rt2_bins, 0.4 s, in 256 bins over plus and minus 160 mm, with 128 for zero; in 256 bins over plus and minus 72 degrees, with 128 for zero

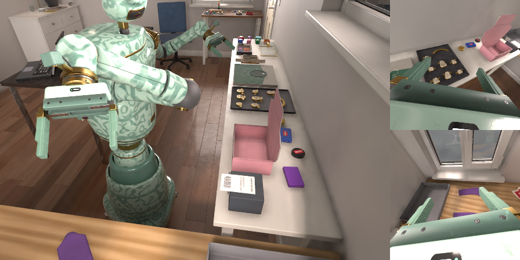R 261 -620 432, 31 -81 -50, -93 -37 1, 110. L 458 434 266, 77 -46 -43, -54 -84 -8, 110. Base. Camera 532 -912 713, -15 79 -59, 98 18 -1

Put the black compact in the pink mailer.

0 128 128 128 128 128 128 0 128 128 128 128 128 128 0 170 126 117
